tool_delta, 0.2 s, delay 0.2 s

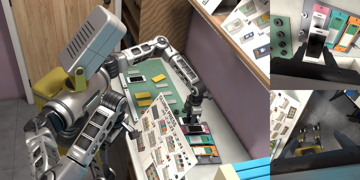R -30 792 606, 0 100 0, -48 0 -88, 110. L 347 1092 1030, 0 100 0, 14 0 -99, 50. Base. Camera 1211, 3 66 75, 100 -5 0

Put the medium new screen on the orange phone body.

R500500500500500500500 L532612509500500503496 B500500500
